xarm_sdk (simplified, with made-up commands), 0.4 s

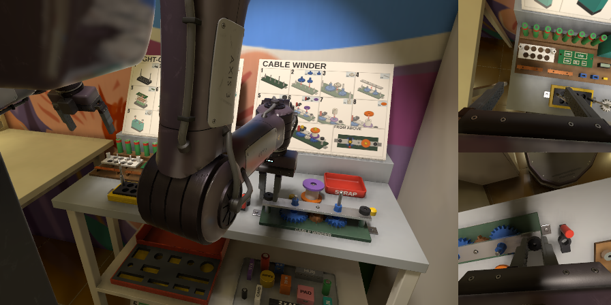R 354 -284 63, 0 0 -100, 17 98 0, 22. L 408 218 184, 34 0 -94, 0 -100 0, 110. Base. Camera -238 -291 457, 89 16 -43, 19 -98 1
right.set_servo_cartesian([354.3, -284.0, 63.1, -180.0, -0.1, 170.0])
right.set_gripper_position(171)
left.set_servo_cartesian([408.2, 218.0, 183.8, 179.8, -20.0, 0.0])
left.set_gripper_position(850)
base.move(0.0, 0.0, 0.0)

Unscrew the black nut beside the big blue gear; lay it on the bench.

right.set_servo_cartesian([355.2, -284.1, 62.4, -180.1, -0.2, 224.7])
right.set_gripper_position(1)
left.set_servo_cartesian([408.1, 217.9, 183.8, 179.9, -20.0, 0.0])
